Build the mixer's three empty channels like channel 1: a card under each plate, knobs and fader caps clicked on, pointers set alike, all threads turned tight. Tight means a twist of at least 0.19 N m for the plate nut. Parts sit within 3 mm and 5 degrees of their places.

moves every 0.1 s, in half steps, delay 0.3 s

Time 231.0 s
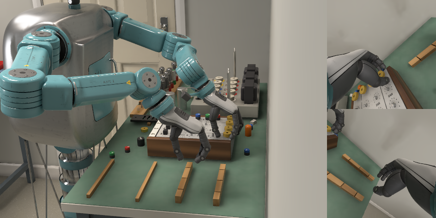C521 R508630499500600500597500477030t515524624i524569626m506569625e420573469 L538643556500600500402500522027t515474624i524433625m507431626e504591634

L501502545
L489502537t494494499e510500539
L477500512
L470498491t500499500
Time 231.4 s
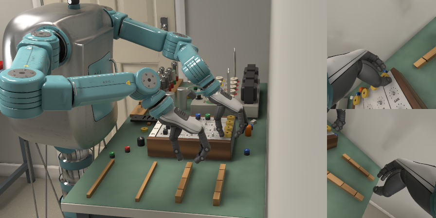C521 R507630499500600500597500477030t515524624i524569626m506569625e420573469 L542642559499600500402500522031t520479625i524433625m507432625e505591638

L475500471
L482502458
L495500457i500506499
L508500462i499505499
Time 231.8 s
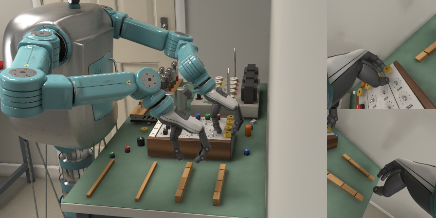C521 R508630499500600500597500477030t515524624i524569626m506569625e420572469 L539642563500600500402500521028t514474624i524430626m507432625e506591642

L522500484i500501500
L530500509
L525500529i500499500
L514500540
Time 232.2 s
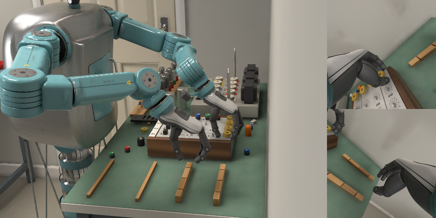C521 R508630499500600500597500477030t515524624i524569626m506569625e420573469 L538643556500600500402500522027t515474624i524433625m507431626e504591634

L501502545
L489500537t494494499e512500538
L475500513t497495499e505498517
L470500491t499499500
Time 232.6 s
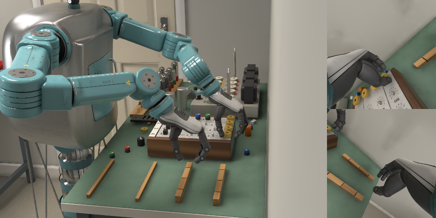C521 R507630499500600500597500477030t515524624i524569626m506569625e420573469 L542643559499600500403500522032t520479625i524432625m507432625e505591638

L477500471t501500500
L482500458
L495500457i500506499
L508500462i500506499
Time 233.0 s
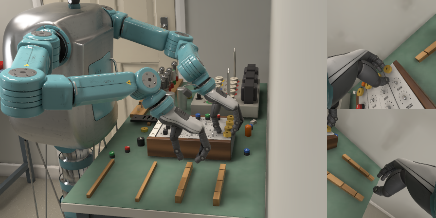C521 R508630499500600500597500477030t515524624i524569626m506569625e420572469 L539643563500600500402500521028t514474624i524429626m507432625e506591642

L522500484i500502500
L530500509i500499500
L525500529
L514500540i500499500
